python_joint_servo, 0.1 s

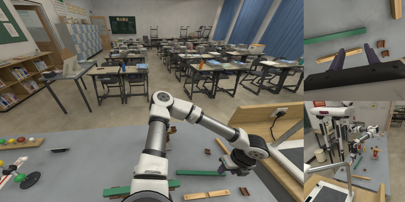R joints 8 101 99 119 84 77 -120, 409 -390 116, 0 0 -100, -10 -99 0, 52. Torso joints 675. Base. Camera 257 -10 682, 80 -9 -59, -11 -99 0
arm.servo_j([0.144, 1.767, 1.732, 2.078, 1.470, 1.337, -2.094])
arm.gripper.move(0.052)
torso.move(0.675)
base.move(0.000, 0.000, 0.000)

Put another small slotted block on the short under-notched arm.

arm.servo_j([0.300, 1.726, 1.773, 1.970, 1.502, 1.324, -2.129])
